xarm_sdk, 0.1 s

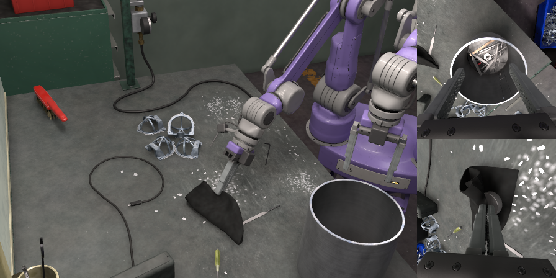R 422 -371 55, 51 -21 -83, -77 32 -55, 2. L 445 -16 278, 0 0 -100, 0 100 0, 80. Camera 1329 -15 940, -74 -32 -59, -42 91 3
right.set_servo_cartesian([422.5, -371.0, 54.8, -146.3, 0.1, -112.6])
right.set_gripper_position(25)
left.set_servo_cartesian([444.7, -16.1, 278.4, -179.9, 0.0, 180.0])
left.set_gripper_position(850)

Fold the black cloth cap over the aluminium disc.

right.set_servo_cartesian([408.0, -365.4, 40.7, -145.8, 0.0, -112.5])
right.set_gripper_position(185)
left.set_servo_cartesian([445.0, -16.3, 278.3, -179.9, 0.0, 180.0])
